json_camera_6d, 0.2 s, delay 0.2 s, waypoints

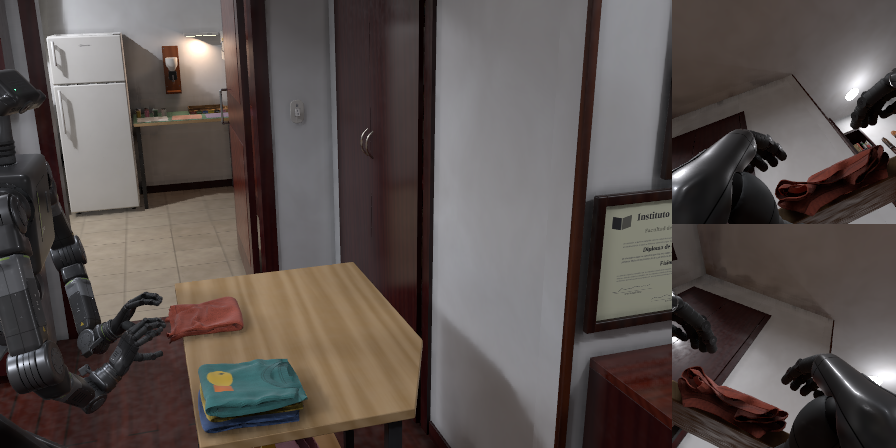R -474 304 1872, 79 -12 60, 6 -96 -27, 76, tips 15 1 124, 21 92 125, 4 93 125, -13 92 122, -27 91 109. L -513 266 2001, 99 9 -9, -6 96 27, 75, tips 15 -1 124, 21 -92 125, 4 -92 125, -13 -93 122, -27 -93 108. Base. Camera 834, -3 -95 -30
{"right": {"position": [-0.474, 0.304, 1.872], "rotation": [-0.613, -0.245, 0.751, 0.056, -0.962, -0.269], "gripper": 0.076, "thumb": [0.015, 0.001, 0.124], "index": [0.021, 0.092, 0.125], "middle": [0.004, 0.093, 0.125], "ring": [-0.013, 0.092, 0.122], "little": [-0.027, 0.091, 0.109]}, "left": {"position": [-0.513, 0.266, 2.001], "rotation": [-0.108, 0.263, -0.959, -0.059, 0.961, 0.270], "gripper": 0.075, "thumb": [0.015, -0.001, 0.124], "index": [0.021, -0.092, 0.125], "middle": [0.004, -0.092, 0.125], "ring": [-0.013, -0.093, 0.122], "little": [-0.027, -0.093, 0.108]}, "base": [0.000, 0.000, 0.000]}

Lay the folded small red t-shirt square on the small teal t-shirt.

{"right": {"position": [-0.470, 0.305, 1.874], "rotation": [-0.613, -0.244, 0.751, 0.056, -0.962, -0.267], "gripper": 0.076, "thumb": [0.015, 0.002, 0.124], "index": [0.021, 0.092, 0.125], "middle": [0.004, 0.092, 0.125], "ring": [-0.013, 0.093, 0.122], "little": [-0.028, 0.094, 0.108]}, "left": {"position": [-0.505, 0.266, 2.004], "rotation": [-0.108, 0.262, -0.959, -0.059, 0.961, 0.269], "gripper": 0.075, "thumb": [0.015, -0.001, 0.124], "index": [0.021, -0.092, 0.125], "middle": [0.004, -0.092, 0.125], "ring": [-0.013, -0.092, 0.122], "little": [-0.027, -0.094, 0.108]}, "base": [0.001, 0.000, 0.000]}
